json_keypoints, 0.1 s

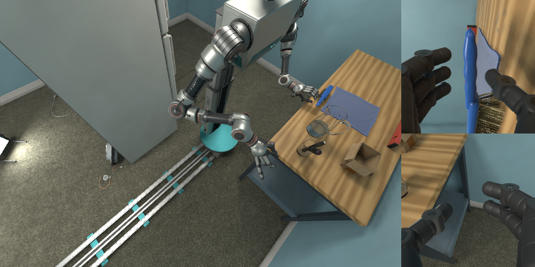R 518 -331 1098, 84 26 -48, 30 -95 0, 34, tips 0 -27 145, 23 24 146, 0 25 146, -23 102 129. L 457 334 970, 100 7 -4, -4 2 -100, 39, tips 0 29 145, 23 -27 147, 0 -28 147, -23 -27 146. Base. Camera 449 -791 1855, -32 35 -88, 69 72 3
{"right": {"points": [417.3, -362.9, 1155.8, 509.5, -305.4, 1098.0, 525.8, -357.1, 1098.0], "thumb": [0.0, -26.9, 144.7], "index": [23.0, 24.3, 146.0], "middle": [0.0, 25.0, 146.4], "ring": [-23.0, 102.2, 129.2]}, "left": {"points": [337.7, 325.0, 974.0, 456.1, 334.5, 940.1, 458.4, 333.1, 999.0], "thumb": [0.0, 29.1, 145.3], "index": [23.0, -27.2, 146.6], "middle": [0.0, -27.6, 146.9], "ring": [-23.0, -27.4, 146.4]}, "base": [0.0, 0.0, 0.000]}

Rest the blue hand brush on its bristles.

{"right": {"points": [417.6, -363.0, 1155.6, 509.9, -305.7, 1097.8, 526.1, -357.2, 1097.8], "thumb": [0.0, -26.7, 144.7], "index": [23.0, 24.4, 146.0], "middle": [0.0, 24.8, 146.3], "ring": [-23.0, 101.8, 129.5]}, "left": {"points": [329.4, 330.2, 1002.8, 441.2, 336.9, 949.7, 452.9, 337.1, 1010.8], "thumb": [0.0, 31.0, 145.2], "index": [23.0, -29.0, 146.5], "middle": [0.0, -29.3, 146.9], "ring": [-23.0, -28.1, 146.3]}, "base": [-0.2, 0.2, 0.000]}
